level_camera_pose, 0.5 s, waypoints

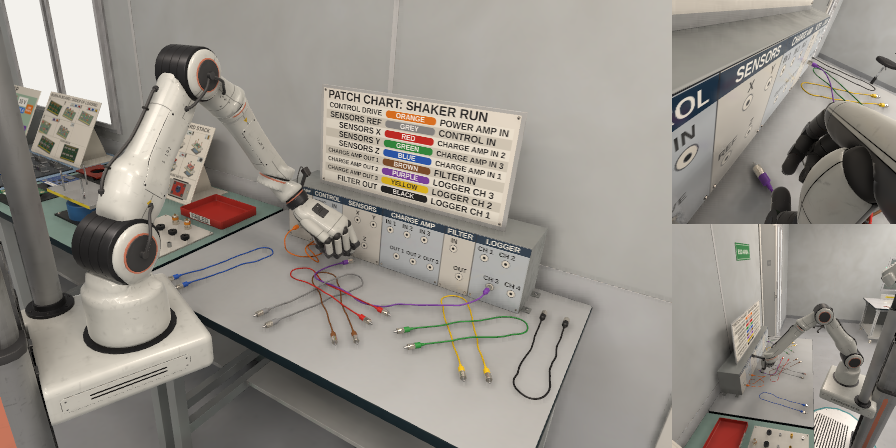R 23 665 1259, 17 96 22, 87 -4 -50, 7, tips 24 46 155, 25 87 157, 9 62 105, -14 57 94, -30 55 85. Base. Camera 705, 1 41 91, 100 -3 0
R506666565517596522587496450007t500500500i500500500m500500500r500500500l500500500 B500500500

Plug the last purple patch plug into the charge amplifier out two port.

R512675567517596522587496452012t500497500i500503500r499500499
